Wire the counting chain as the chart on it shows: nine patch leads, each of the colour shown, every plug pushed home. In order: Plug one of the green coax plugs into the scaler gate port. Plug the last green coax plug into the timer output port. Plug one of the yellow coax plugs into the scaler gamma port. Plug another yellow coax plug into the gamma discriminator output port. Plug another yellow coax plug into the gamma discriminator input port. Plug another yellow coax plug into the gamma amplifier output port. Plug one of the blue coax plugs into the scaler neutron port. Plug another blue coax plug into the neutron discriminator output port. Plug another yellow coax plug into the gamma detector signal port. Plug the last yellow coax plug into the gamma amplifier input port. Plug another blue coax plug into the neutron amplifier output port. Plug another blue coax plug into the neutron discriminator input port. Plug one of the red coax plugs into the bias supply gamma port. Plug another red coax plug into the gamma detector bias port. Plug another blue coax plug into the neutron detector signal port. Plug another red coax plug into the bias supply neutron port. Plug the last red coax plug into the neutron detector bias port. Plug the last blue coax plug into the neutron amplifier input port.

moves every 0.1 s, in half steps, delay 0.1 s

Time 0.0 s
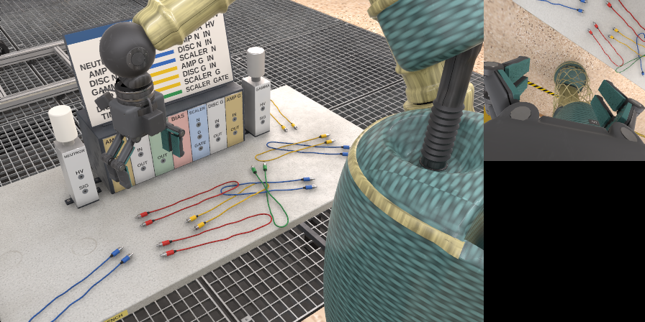C536 R456632432499600500566500575112e554535489

hold
B500500494
B500500480
B500500466
B500500462
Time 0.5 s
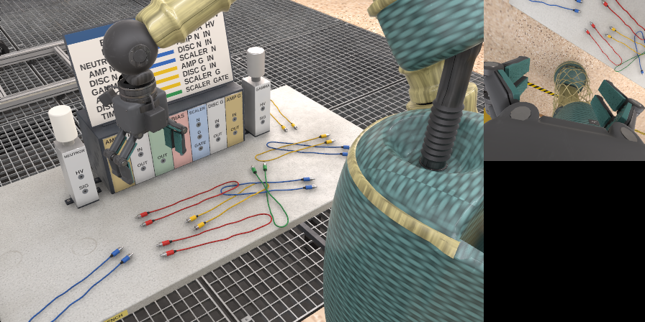C536 R457632437499600500569500573112e556535490

B500500472
hold
hold
hold
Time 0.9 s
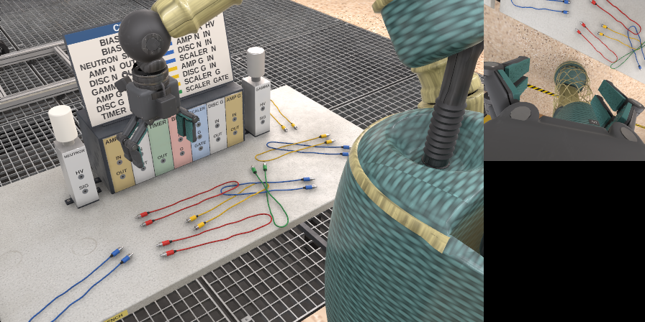C536 R460632446499600500573501568112e564535492

hold
hold
hold
hold
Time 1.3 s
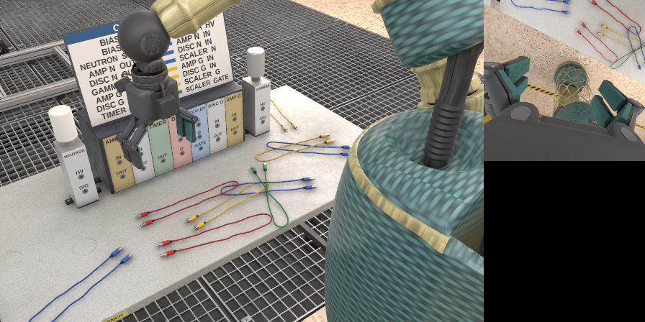C536 R460632446499600500573501568112e564535492

R501490504500500500460
R508482515500500500460
R520502547500502500460
R531530581500504500460e535504551
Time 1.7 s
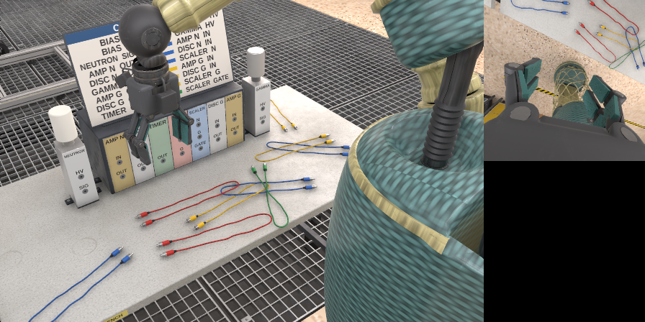C536 R461630448499600500573501568073e565535493

R538554604500506500478e540510564
R544566611502508500500e540512562
R544572609502508500500e539514558
R542574605502510502500e535514553
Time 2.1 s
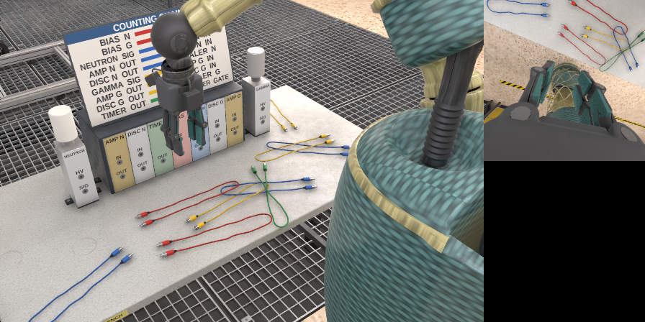C536 R470643471499600500577501564045e574537505

R542578607504510501500e530516548
R542578609504512501500e526518546
R542578607504512501500e524520544
R542578605504512501500e523520541
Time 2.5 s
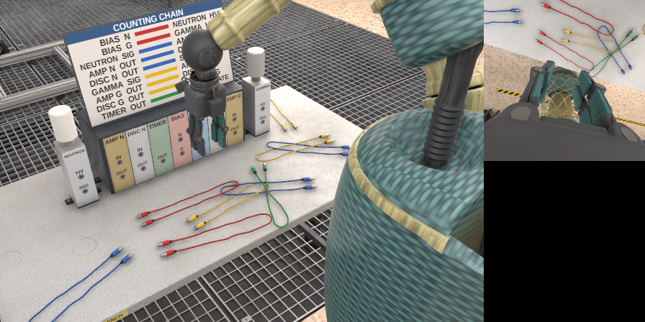C536 R480660494498600502582501558045e581541517

R540580604504512501500e517522541
R540580604504512503500e515524540
R540582606504512503500e513526540
R540582604504512501500e509530540
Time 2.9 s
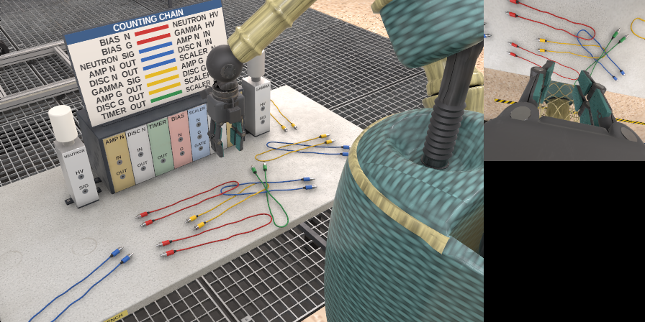C536 R490678517497600503586501550045e586546527

R540582604504512501500e505532541
R539582602504510501500e503534541
R539582600504510501500e501538540
R537580598504508501500e501542540
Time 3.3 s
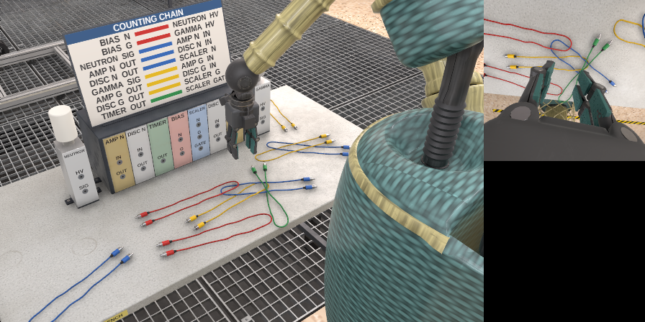C536 R499697539497600505590500543045e588554538

R531572587504506501500e497540538
R527564572502506500500
R519552551
R512540534
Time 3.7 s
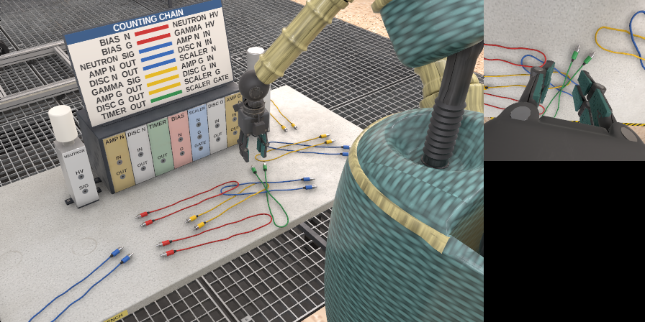C536 R507712557497600505592500539045e588564547

R504524517
R501514506
hold
hold
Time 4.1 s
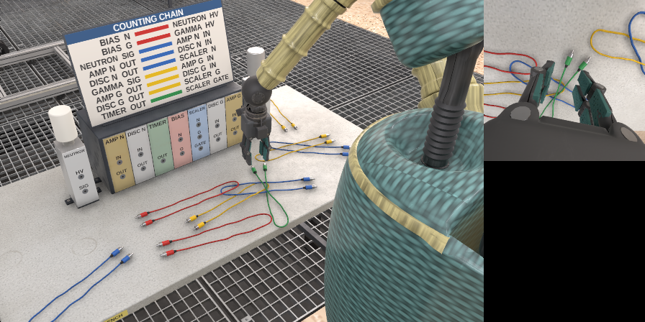C536 R508718560497600506592500539045e587568549

hold
R500500500
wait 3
R498508498502506500478
R498518498502512500500
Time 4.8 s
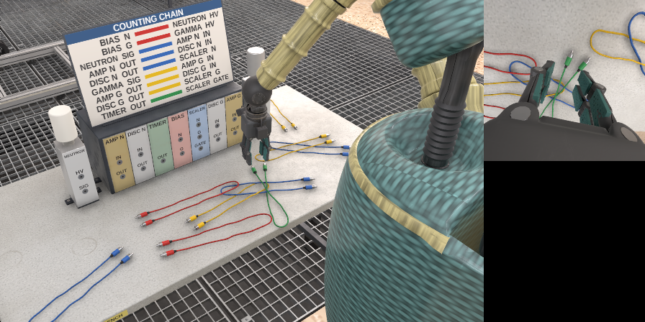C536 R508718560497600506592500539045e586568549

R500530498500516500500e474510498
R500542498500520500500e467516502
R502550498500518500500e458520498
R500550498500512500500
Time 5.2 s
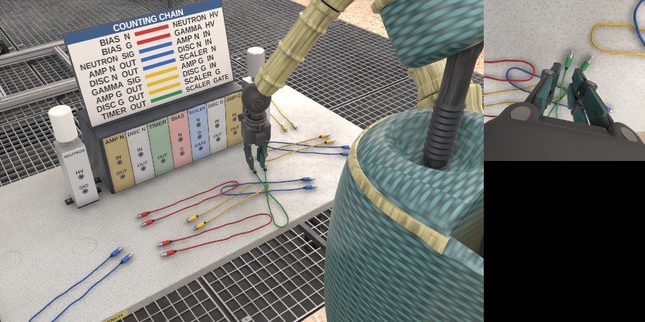C536 R508724560498600507596500527023e580569549

R498544498500506500500
R500536498
R500524500
R500514500
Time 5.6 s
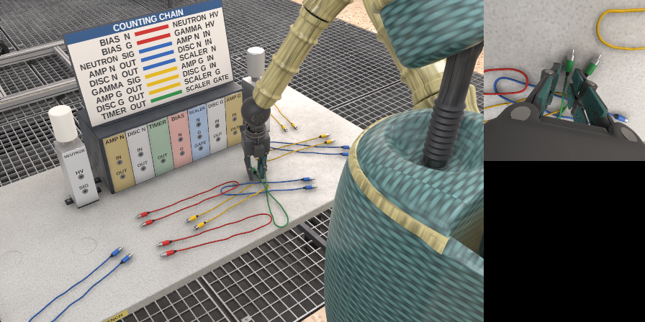C536 R508734560499600507598500522023e572574549

R500508500502502502490
R500508500502502500490
R500508500500500500490
R498508500500500500492
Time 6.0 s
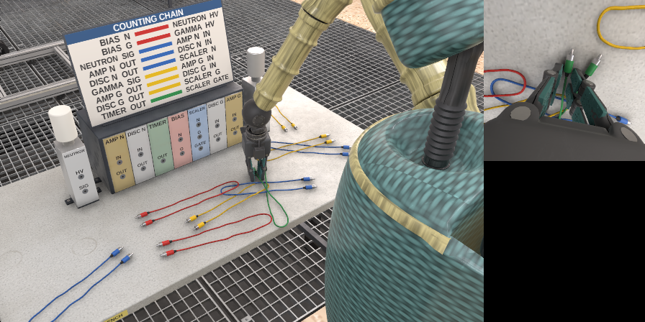C536 R508735560498600507598500521014e571574548

hold
hold
hold
hold
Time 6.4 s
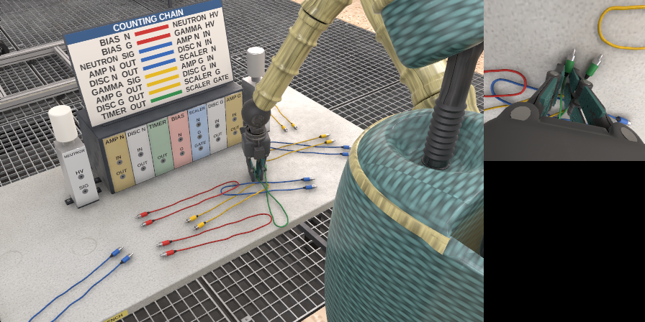C536 R508735560498600507598500521012e571575549

R500506500
hold
hold
R500492500e506494499
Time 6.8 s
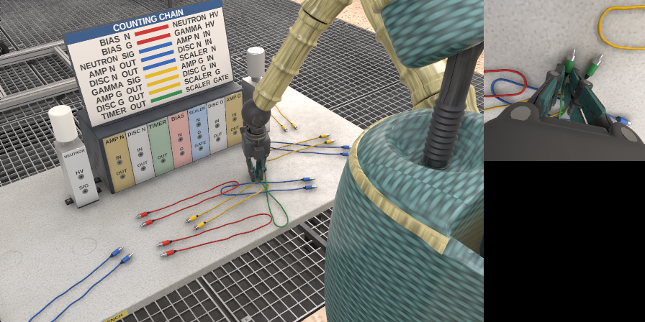C536 R508735560498600507598500521012e571575549

R494472499502498500500e518486498
R474438497500488500500
R448420495500476500500
R413442500498466500500
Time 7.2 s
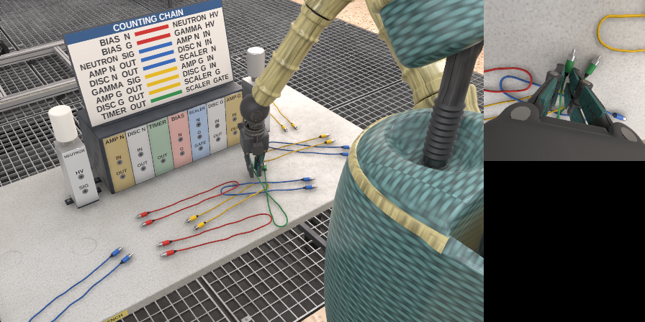C536 R506728560498600507597500525012e575572548

R386482507498460500500e472550525
R390512519498462500500e458566529
R411520528500470500500e460562525
R439514532502482502500e473550519
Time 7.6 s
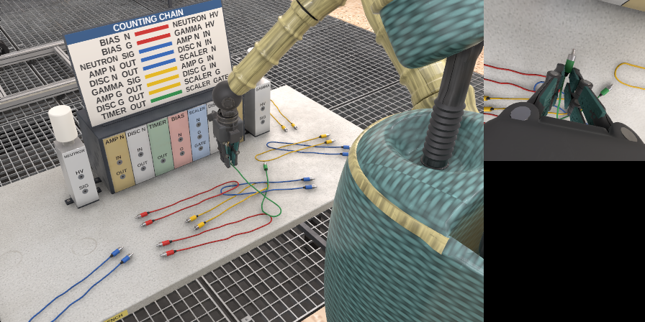C536 R485722562497600505586500550012e571579552

R461512531e484534512
R479508523500498502500e491520507
R488504513e496510503
R496500503
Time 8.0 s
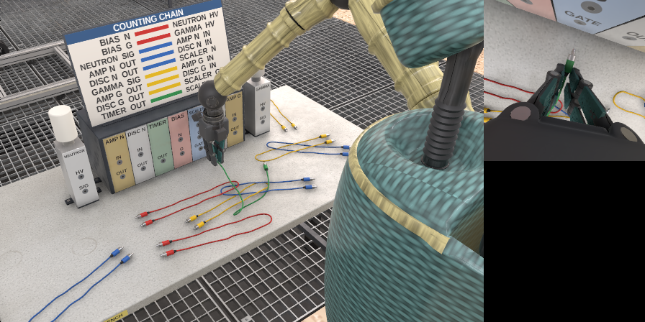C536 R475725569496600505582500557012e567588556

hold
hold
hold
hold
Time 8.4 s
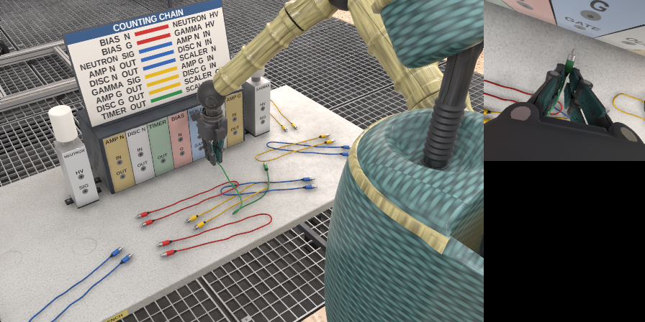C536 R474725569496600505582500557012e567588556

R486500514
R474500527502498500500
R478502525
R488502516
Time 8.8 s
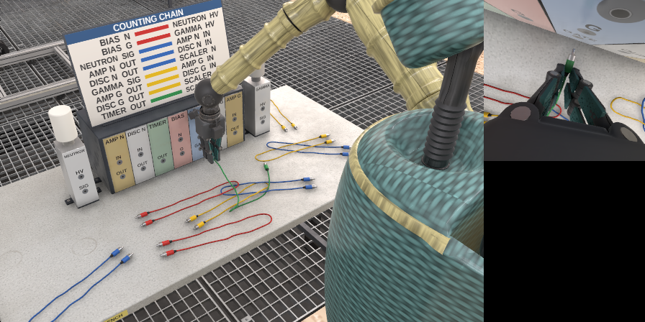C536 R472725572496600506582500558012e565590556

R493498509
R493496509
R490498511
R490498511
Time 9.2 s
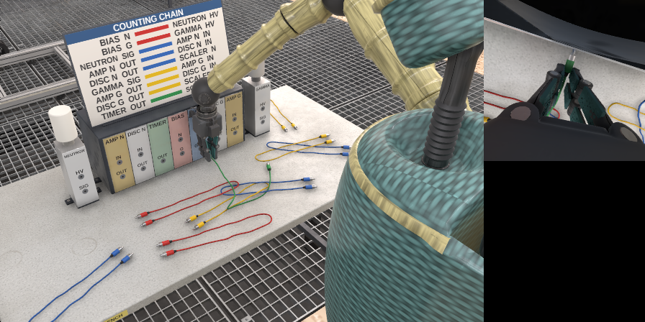C536 R470725575497600506582500558012e564592556

R490498513502500502500
R488498515
Re503508506
hold
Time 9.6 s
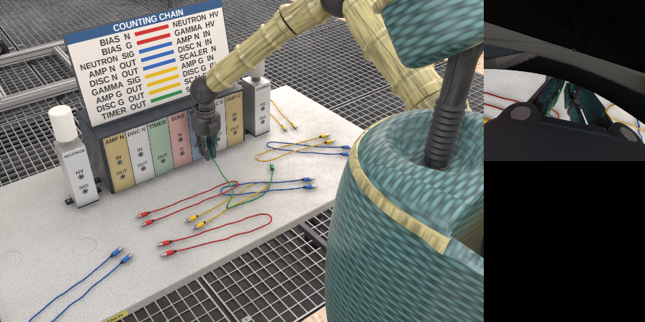C536 R469725577497600505582500558012e564593557

R496498503
R498498500
hold
hold
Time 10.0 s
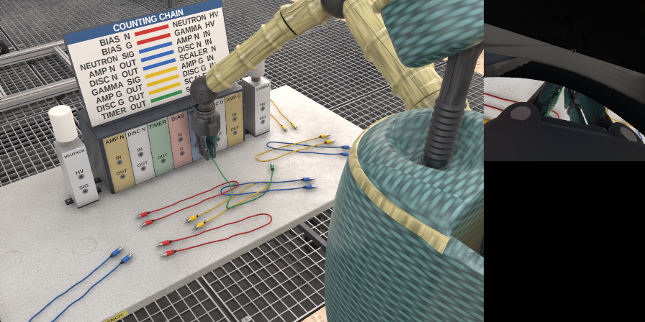C536 R469725577496600505582500558012e564594557

hold
hold
R500500500500500500500
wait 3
R500500500500500500510
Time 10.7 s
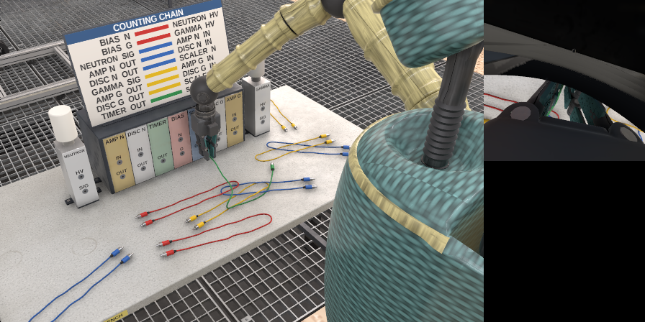C536 R469725577496600506582500558012e564594557

R500500500500500500509
hold
hold
R501496496500500500506
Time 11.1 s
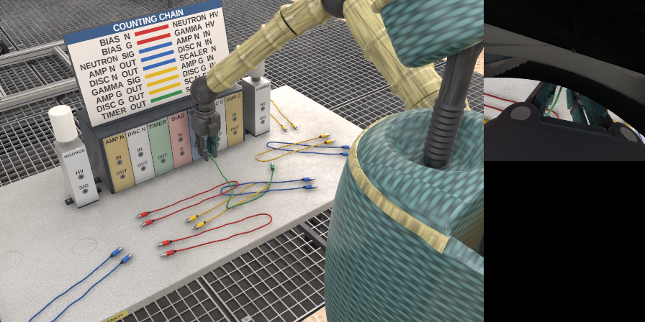C536 R469725577496600505582500558021e565594558

R508486489
R525476481502504502500
R557470469502514502500
R588468463500524500518e554432485
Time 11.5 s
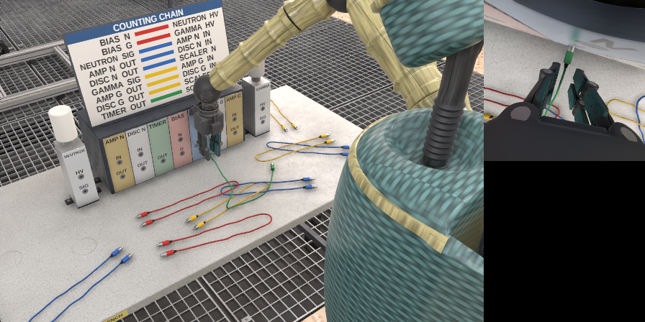C536 R473722574495600506583500556027e567590556

R611474469500538500500e563430482
R622486476500548498500e560430476
R624494478498550498500
R617500484498548498500
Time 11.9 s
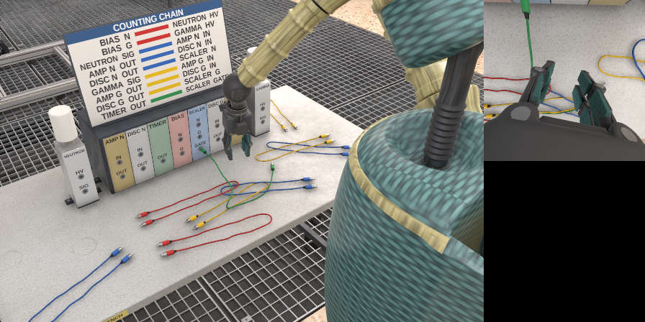C536 R497718567497600508596501529045e579574552

R607506488500540498500
R590514492500528498500e526470485
R563518494498516498500
R541520497
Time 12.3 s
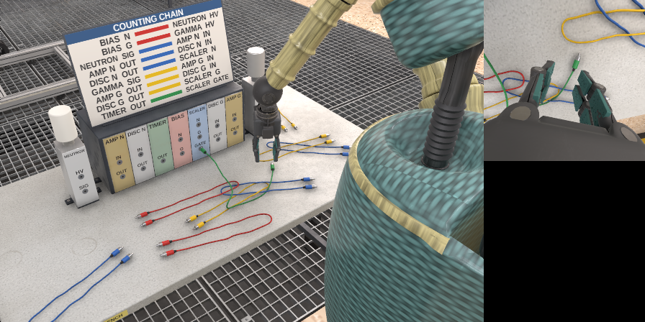C536 R518719563499600508600501503045e586564546

R520518499500502498500
R504510499
hold
hold
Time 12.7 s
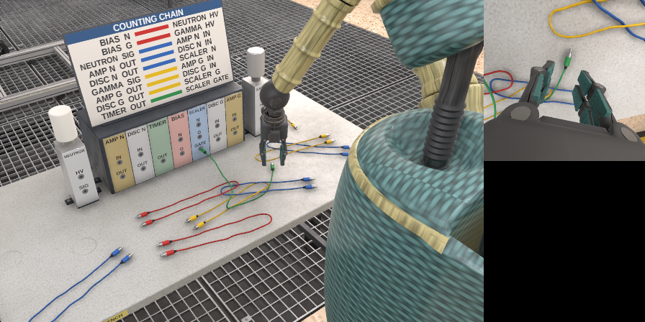C536 R522722563499600508600500501045e587563546

hold
hold
hold
hold
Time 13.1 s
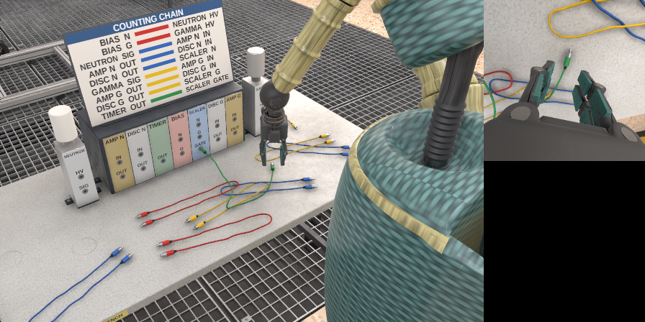C536 R522722563500600508600500501045e586564546

R500522498500500500478
R500544498
R498552498e462528511
R498548498
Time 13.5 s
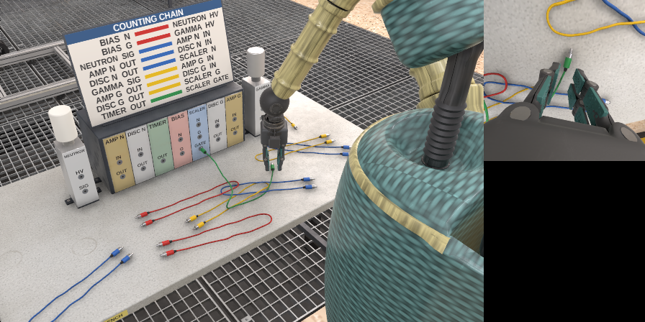C536 R522729563500600508600500501023e582566546

R500536498
R500520498
R498508500
R500506500
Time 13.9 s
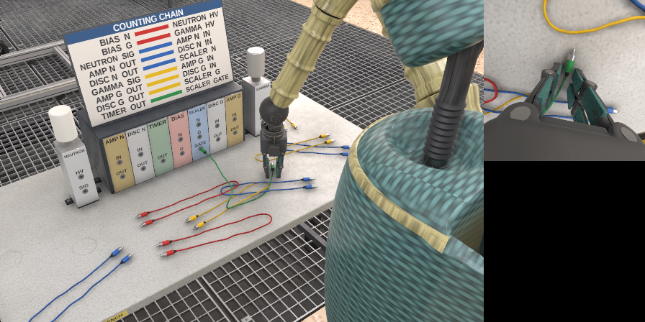C536 R522735563500600508600500501023e577570548

R500506500500500500490
R500506500500500500490
R500506500502500500490
R500504500502500500493
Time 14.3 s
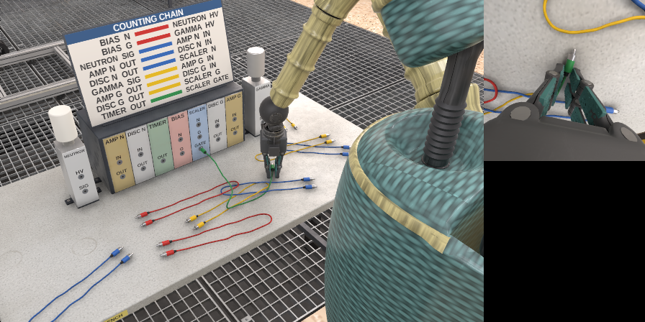C536 R522735563500600507600500501013e577571549

R500504500
hold
hold
hold
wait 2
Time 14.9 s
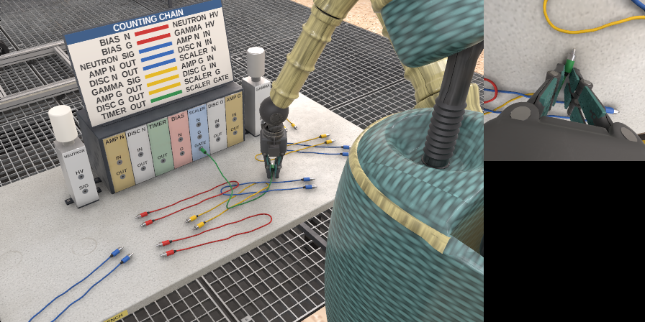C536 R522735563500600507600500501012e576570548

R500490500
R494474497500498500500
R473448488500494500500e527478494
R445432476500488500500e524478489
R410442464500480500500e491492489
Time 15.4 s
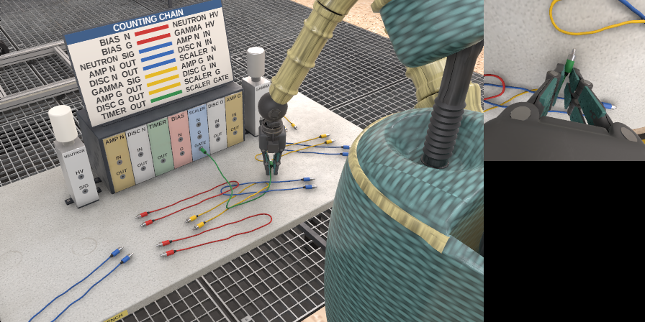C536 R520729562499600508600501503012e580567547

R385462456500472500500e461510493
R373480455500468500500e442524496
R371490454498466500500e436536497
R368494458498464502500e432544497
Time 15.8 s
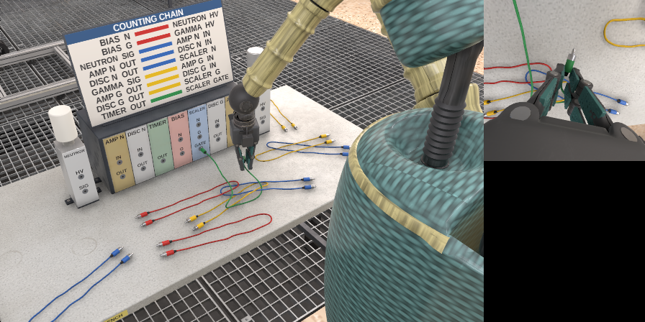C536 R496720554499600508597500523012e572568545

R370498460500466502500e430548497
R375504467500470502500e430552497
R382510476500474502500e432554495
R398512490500480502500e442554496
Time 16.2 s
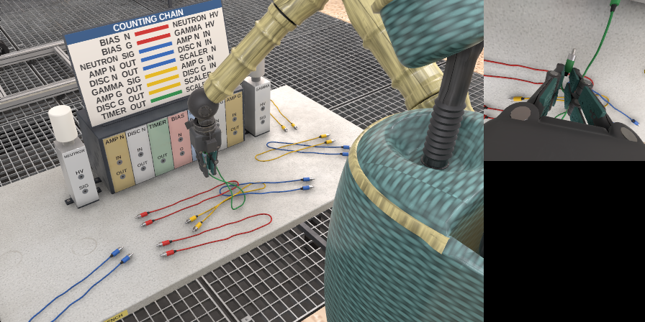C536 R468719546497600506589499547012e557579544

R417512503500484502500e452548498
R440510514e467538502
R461508521502496502500e481528504
R481506520
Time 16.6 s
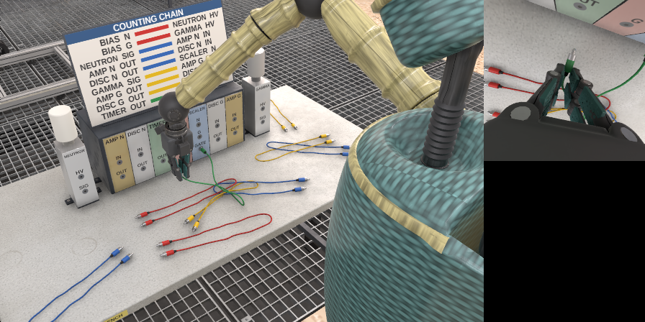C536 R449722546497600505582500557012e546590544

R492504511
hold
hold
hold
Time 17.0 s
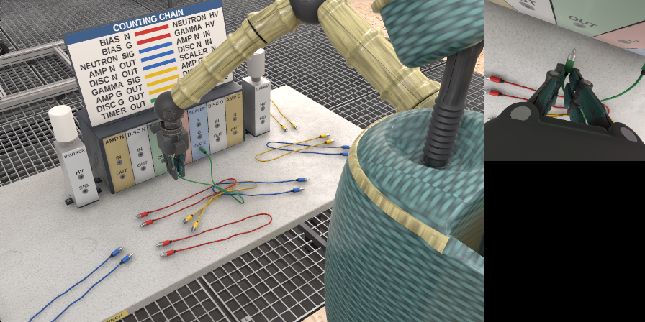C536 R446723549496600506582500557012e544593545

hold
hold
R484498516
R472498528
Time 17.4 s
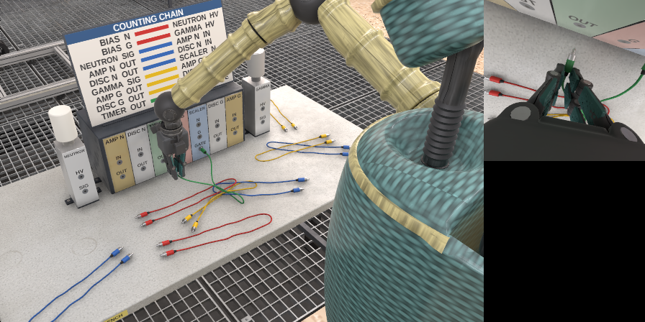C536 R446723549496600506582500557012e544592544

R476502525
R486502516
R490498511
R493498507
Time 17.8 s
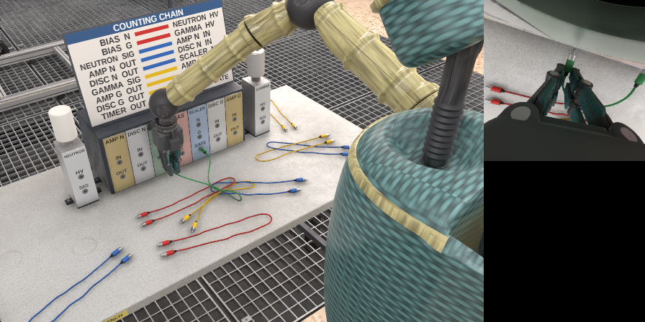C536 R442723554496600506582500557012e542596545

R492498511
R490498513
R490498513502500502500
R488498515e503508506
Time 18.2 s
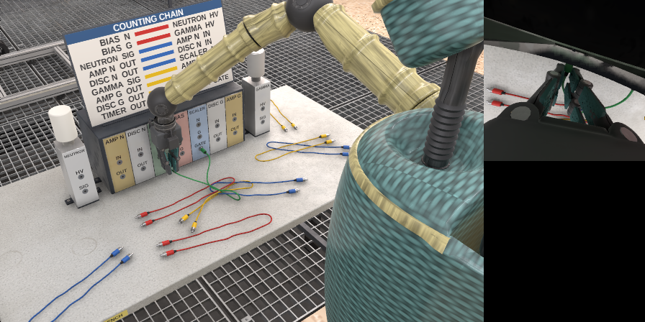C536 R441723556497600505582500557012e542598545

Re503508506
hold
R497498504
R500498502
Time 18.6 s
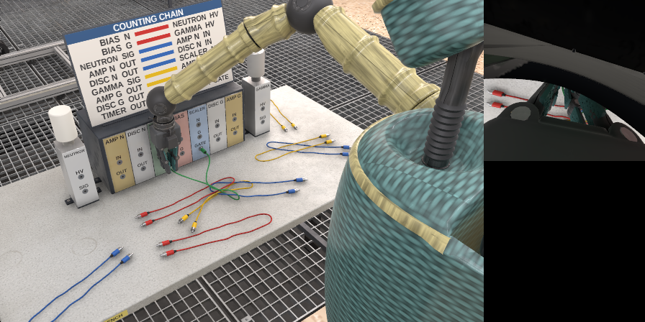C536 R440723557497600505582500557012e542599546

R500498500
hold
hold
R498496500500500500510
